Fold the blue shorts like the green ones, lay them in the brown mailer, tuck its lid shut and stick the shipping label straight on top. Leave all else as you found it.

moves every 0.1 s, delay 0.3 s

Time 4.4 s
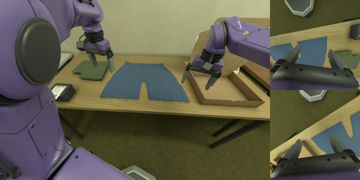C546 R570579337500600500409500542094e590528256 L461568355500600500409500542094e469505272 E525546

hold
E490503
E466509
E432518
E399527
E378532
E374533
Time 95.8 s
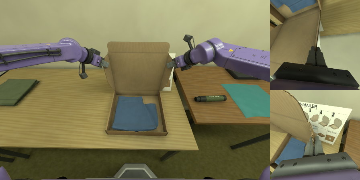C548 R549581373465570562588500548007e615536270 L459581375537571560415500552007e393529272 E500548

R499501500499504499500 L501500500500496500500e495512505
R498501499499508499500 L502500500500492500500
R498501499499511499500 L503500499499488500500
R497502499498513499500 L504500499499486501500
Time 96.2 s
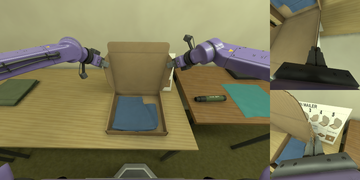C548 R549581373466570563588500548007e615536269 L459582375536571561414500551007e388538275 E500548

R497502499498515499500 L504500499499485501500
R496502499498515499500 L504500499499485501500
R496502499499515499500 L504500499499485501500
R496502499499515499500 L504500499499485501500e521483503
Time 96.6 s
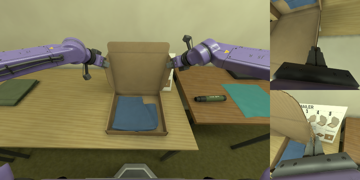C548 R548581373475570567594500535007e610530269 L460581375527571566407500538007e392532275 E500548

R496502499499516499500 L505500499499485501500e522484504
R495502500498516499500 L505500500499484501500e524484504
R495502500498515499500 L505500500499484501500
R496502500498515499500 L505500500499485501500
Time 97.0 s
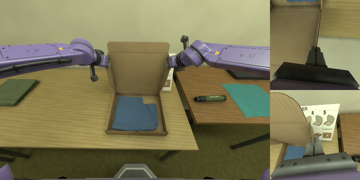C548 R546581373491570571599500513007e603524270 L461581374512571570401500517007e399526275 E500548

R496502500499515499500 L505500500499485501500
R495502500499515499500e472487507 L505500500499485501500
R495502500499515499500 L505500501499485501500
R495502501499515499500 L505500501499485501500
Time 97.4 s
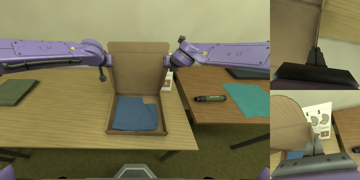C548 R545581373503571571600500495007e595519273 L462581374499571571400500499007e408520276 E500548

R495502501499515499500 L505500501499485501500e528494506
R495502501499515500500 L505500501500485501500e528496506
R495502501499515500500 L505500502500485501500
R495502501499515499500 L505500502500485501500
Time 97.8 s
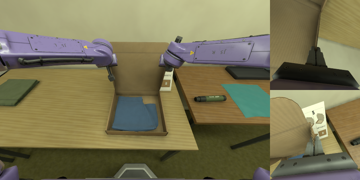C548 R544581373517571569597500476007e585516275 L464582374485571569402500479007e419516278 E500548

R495502502499515499500 L505500502500485501500
R495502502499514499500 L505500502500487501500
R495502501500511500500 L504500502500489501500
R496502501500507500500 L504500501500493501500
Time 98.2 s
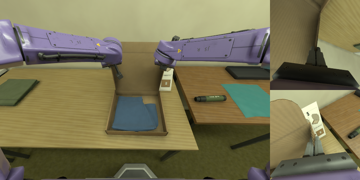C548 R543581373532571563589500455007e576515278 L465581375470571563409500458007e429515280 E500548

hold
R497502500499501499500
L502500501500500501500
hold
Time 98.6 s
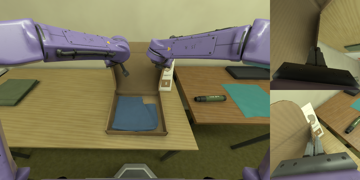C548 R542581373538571559584500445007e571515280 L465581375464571560414500448007e435515281 E500548

hold
R498502500499494499500 L501499501500506501500
R499502500499489499500 L500499500501511501500e482500497
R499502500500485500500 L499499500501515501500
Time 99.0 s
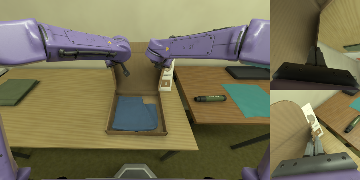C548 R542581374539571559583500445007e571515280 L466581375463571560415500448007e435515281 E500548

R500502499500485500500 L499499500500515501500
R500502500499484500500 L499500500500516501500
R501502500499485499500 L499500500500515501500
R500502500499489499500 L500500500500510501500
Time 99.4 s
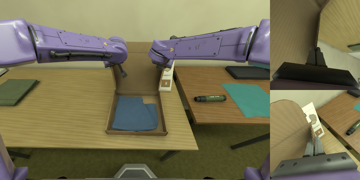C548 R543581373531571564590500456007e578515278 L465581375471571565409500459007e427515280 E500548

L501500500
hold
hold
R498502501499497500539 L501500500499504501539
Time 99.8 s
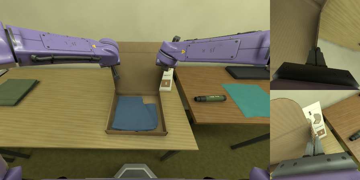C548 R543581373521570568595500470007e584516276 L464581375481570569404500474007e421516278 E500548

R499502500499493500500 L500500500499507501500
R501502500499489500500 L499500500499511500500
R503501500499487500500 L498500499499513500500e474509499
R504500500500486500500 L498500499499515500500
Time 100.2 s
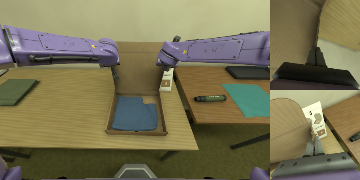C548 R543581373520571568596500472025e585516275 L464581375483570569403500476007e419516278 E500548

R504500500500485500500 L497500499499515500500
R504500500500485500500 L496500501500515500500
R503500500500485500500 L496500500500515500500
R503500500500487500500 L497500500500513500500
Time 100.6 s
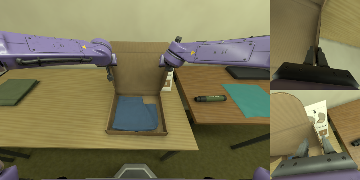C548 R544582373508571570599500488046e593519273 L463581374495571570400500493045e409520277 E500548

R502500500500490500500 L497500500500509500500
L498500500500505500500
hold
hold
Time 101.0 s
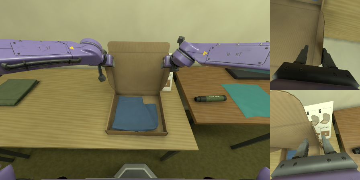C548 R545582373496571570600500506046e601523272 L462581374507571570401500511046e402524276 E500548

hold
hold
R500500500500500500538 L500500500500500500538
hold
hold
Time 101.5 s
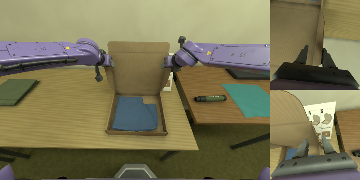C548 R546582373494571570600500509046e601523272 L462581374509571570401500513046e401524276 E500548

hold
hold
hold
hold
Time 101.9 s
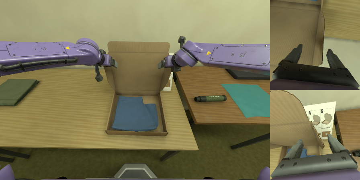C548 R546582373494571570600500509084e601523272 L462581374509571570401500514084e401524276 E500548

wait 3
R501496494501499500500e502497493 L499497494500501500500
R503492487502498500500 L497493488501502500500
R505486479503497500500 L495488479503503499500e482502483
R506483473504496501500e523506476 L494484474504504499500e478503478
R505484475504496501500e526513479 L494485475503503499500e479504479
R504488480503497501500e524516486 L496489481502503500500
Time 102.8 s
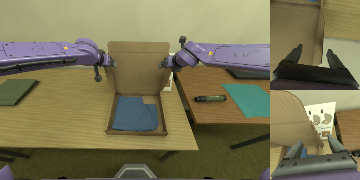C548 R546580369492570571599500511084e604522267 L461579370511570571401500516084e398524272 E500548

R503494490501498500500e514511493 L498495491
Re506505498
hold
L500500500
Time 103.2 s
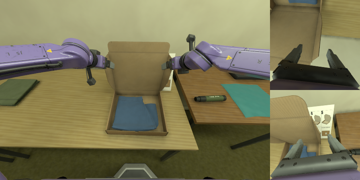C548 R548575362489567574599500515084e612527261 L459575364514567573402500519084e391526266 E500548

hold
R500499499
hold
hold
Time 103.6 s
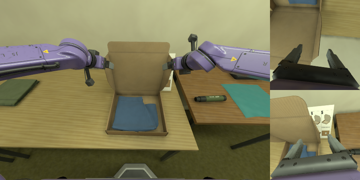C548 R548575361488567573599500516084e613527261 L459575363514568572402500519084e392526266 E500548

R500499500
hold
hold
hold
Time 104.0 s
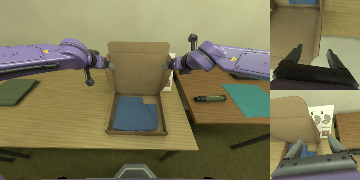C548 R548575361488567573599500516084e613527261 L459575363514568572402500519084e391526266 E500548

R503501500501497500463 L497500500502503499463
R506502500503493501500e517519496 L493501500504507499500
R509502500505487501500e528534493 L489502501505513498500
R512502501507483502500e532545492 L487502502506517498500
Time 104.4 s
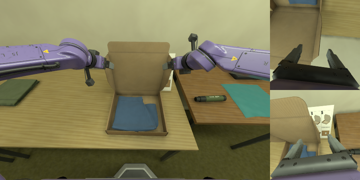C548 R548574361488567573599500517076e613528261 L459575363515567573402500520070e391526266 E500548

R514503502507481503500e530548490 L487502503507519497500
R514504503507481503500e525544489 L487503502508519496500
R512504503507481503500 L488503502508519496500
R510504503507481504500 L489503503507520496500
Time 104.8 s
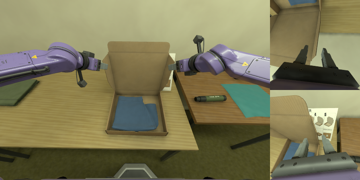C548 R553575362469560574592500538047e624542258 L454575364533560573409500542047e380537262 E500548

R510503504507480504500 L489503504507520496500
R510504505507480505500 L490504506507520495500
R511504508507480505500 L490504508507519495500
R510504510506481506500 L491504510506519495500
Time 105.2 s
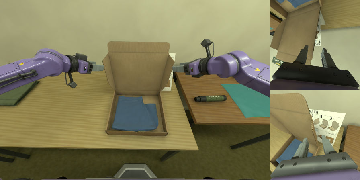C548 R557577363451553570582500557047e630554255 L451577365552552568420501560047e373550260 E500548

R508504511506481506500 L492504511506520494500
R507504511506480506500 L494504512505520494500
R504503511505480506500 L496503512505520493500
R502503511505480506500 L498502512504520493500
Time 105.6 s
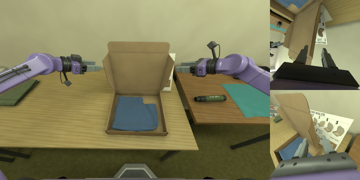C548 R560578366432544559566501575047e630560256 L447578368570544556437500578047e372558262 E500548

R499503511504480507500 L501503511504520493500
R498503511503480507500 L504502510503520493500
R495502510503479506500 L506502509502520493500
R493502510503480506500e478507538 L507502509502520494500
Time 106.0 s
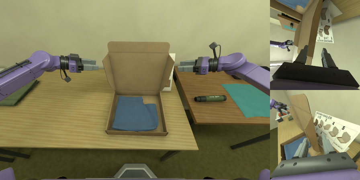C548 R562580370416535542545500589047e627561265 L446580372586535538459500591047e375562271 E500548

R491502509502480506500e474512541 L509502509502520494500
R490502509501481506500e470515541 L510502509501520494500
R491502507501483505500 L510502507501517494500
R493501506501487505500 L508501505500512496500
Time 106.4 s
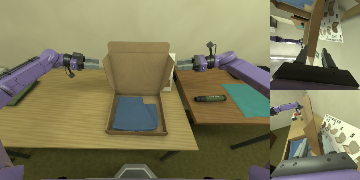C548 R559581374406527519520500598047e619563279 L448580376595526516484500599047e384565284 E500548

R495500503 L505500502500507498500
L502499500500503499500
R499499498
hold
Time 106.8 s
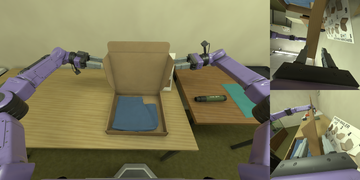C548 R557581376402521502502500600047e609566290 L451581378598521499501500600047e395568294 E500548

hold
hold
hold
hold
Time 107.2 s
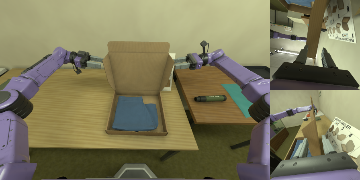C548 R556581376402521503502499600047e609566291 L451581378598520498502500600047e396568295 E500548

R500500500
hold
hold
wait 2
R498500500 L502500499
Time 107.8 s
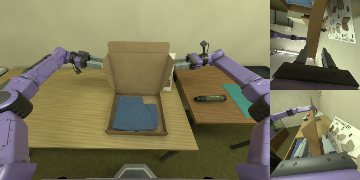C548 R556581376402521503502500600047e609566291 L451581378598520498502500600047e396568295 E500548

R495500500 L505500499
R491500500 L509500499
R488499500 L511500500
R487499500e500504501 L513500500
R487499500 L514500500
R487500500 L514500500
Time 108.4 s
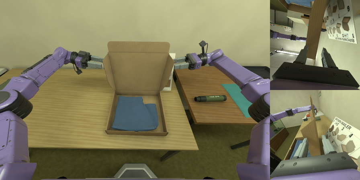C548 R554581376402521502502500600047e609566291 L454581378598520498502500600047e396568295 E500548

R486500500 L514500499
R486501500499499500500 L513500500
R486501500 L513500500
R486501500 L514500500
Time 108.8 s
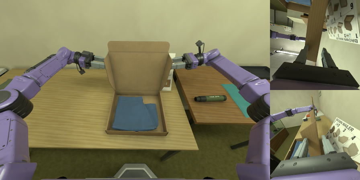C548 R549581376402521502502500600047e609567291 L458581378598520498502500600047e397567296 E500548

R485500500 L514500500
R485500500e499505501 L514500500500499501500
R485500500e499507501 L514500500
R484500500 L515500500
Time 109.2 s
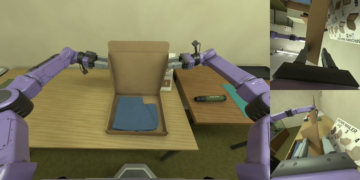C548 R545581376402521501501500600047e608567292 L463581378598520498502500600047e397567296 E500548

R484499500 L515500500
R486499500 L513500500
R490499500 L510500500
R494500500 L507500500
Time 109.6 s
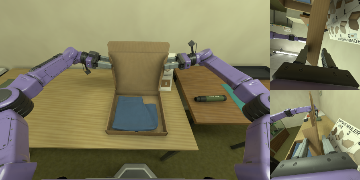C548 R539581376402521501501500600047e607569293 L468581378598521498502500600047e398566296 E500548

hold
hold
hold
hold
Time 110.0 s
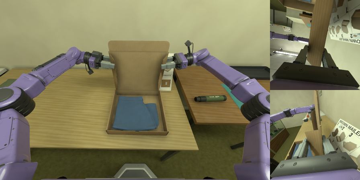C548 R537581376402521501501501600048e607569293 L471581378598521498502500600048e399566297 E500548

R500500500500500500496 L500500500501500500496
hold
R500500501501501500496 L500500500500500500496
hold
R500500501501500500496 L500500500500499500496
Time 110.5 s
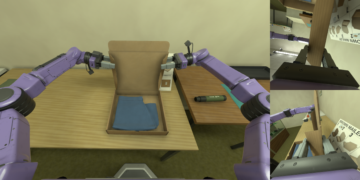C548 R537581376402521501501501600046e606569293 L471581378598521498502500600045e399566297 E500548

hold
R500500500500500499505 L500500501500499500496
L500500501500500500500
R500500500500501500505 L500500500500500500496
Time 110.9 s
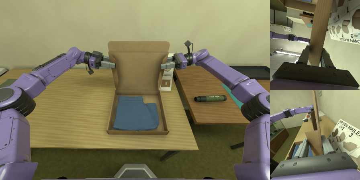C548 R536581376402520501501500600045e606569293 L471581378598521498502500600038e398566297 E500548

R500500500 L500500500
R500500500500501500505 L500500500500499500496
hold
R500500500500500500505 L500500500500500500496
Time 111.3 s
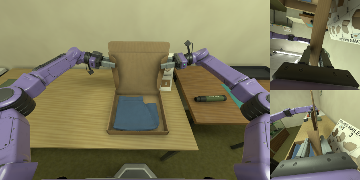C548 R536581376402521501501500600037e606569293 L471581378598521498502500600032e399566297 E500548

L500500500500500500500
R500500500500500500505 L500500500500500500497
hold
R500500500500501500507
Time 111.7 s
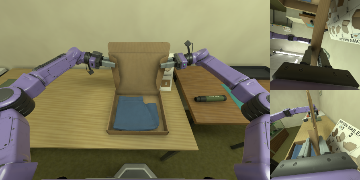C548 R536581376402521501501500600029e606569293 L471581378598521498502500600025e399566297 E500548

hold
hold
R500500500499500500500
R500500500499500500540 L500500501500499500540
